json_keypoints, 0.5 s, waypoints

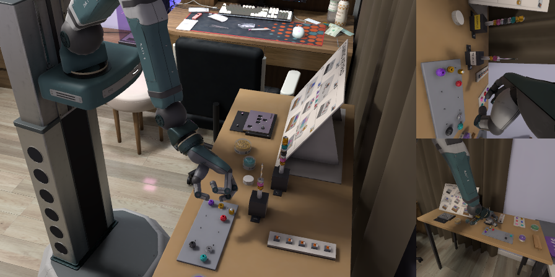R 573 -229 92, 25 -65 -71, 93 36 0, 10, tips 18 29 107, 17 65 108, 7 43 74. Camera 866 -936 828, -33 74 -58, 91 41 1
{"arm": {"points": [542.5, -150.8, 177.2, 558.5, -234.9, 91.7, 586.9, -224.0, 91.8], "thumb": [17.7, 28.8, 106.6], "index": [17.4, 65.3, 107.9], "middle": [6.7, 43.2, 73.6]}}

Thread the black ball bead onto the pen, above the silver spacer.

{"arm": {"points": [534.7, -226.8, 128.6, 539.1, -312.6, 43.5, 568.8, -305.8, 43.6], "thumb": [17.3, 28.0, 106.8], "index": [17.3, 65.2, 107.8], "middle": [6.7, 43.3, 73.7]}}
